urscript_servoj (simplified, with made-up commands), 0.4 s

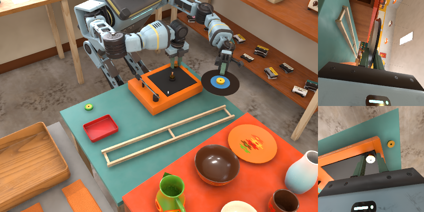R joints 136 28 -93 99 -79 90 -90, 514 -103 74, 0 1 -100, 33 94 1, 31. L joints 118 9 -93 46 11 28 -14, 764 -73 132, 43 -90 -1, 1 0 100, 13. Torso joints 297. Camera 1231 -1097 1030, -44 54 -72, 75 66 3
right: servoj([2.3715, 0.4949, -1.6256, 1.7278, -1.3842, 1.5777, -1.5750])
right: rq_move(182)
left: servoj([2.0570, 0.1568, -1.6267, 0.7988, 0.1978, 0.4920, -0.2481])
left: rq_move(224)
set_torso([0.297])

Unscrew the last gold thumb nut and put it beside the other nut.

right: servoj([2.4069, 0.4894, -1.6739, 1.7288, -1.3633, 1.5448, -0.6766])
left: servoj([2.0478, 0.1564, -1.6131, 0.7971, 0.2011, 0.4952, -0.2626])
left: rq_move(255)
set_torso([0.298])
